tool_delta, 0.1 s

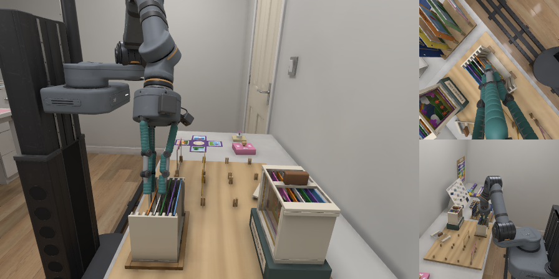R -106 253 412, 2 90 -44, -100 1 -1, 19. Base. Camera 398, 1 33 94, 100 -4 0

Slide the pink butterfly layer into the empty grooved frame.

R501501496500500500505 B500500500
